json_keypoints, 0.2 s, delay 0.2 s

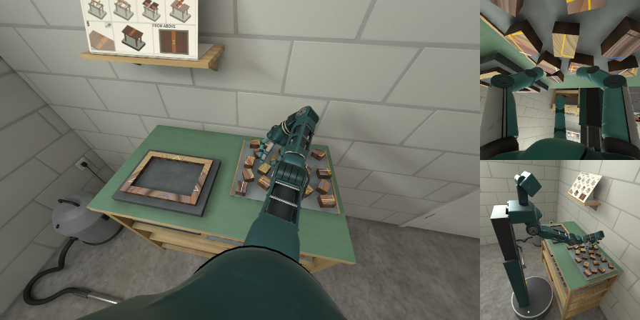R 597 -3 116, -44 33 -83, -76 -63 15, 62, tips 0 -40 153, 34 20 152, -34 20 152. Base. Camera 106 16 660, 64 13 -76, 20 -98 0
{"arm": {"points": [649.7, -42.4, 216.5, 628.1, 23.3, 110.2, 565.8, -28.5, 122.4], "thumb": [0.0, -39.6, 152.6], "index": [33.9, 19.6, 152.5], "middle": [-33.8, 19.5, 152.5]}, "base": [0.0, 0.0, 0.000]}

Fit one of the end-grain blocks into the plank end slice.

{"arm": {"points": [649.6, -42.5, 194.6, 628.2, 23.4, 88.3, 565.5, -28.7, 100.6], "thumb": [0.0, -39.7, 152.7], "index": [34.3, 19.8, 152.7], "middle": [-34.2, 19.8, 152.7]}, "base": [0.2, 0.0, -0.001]}
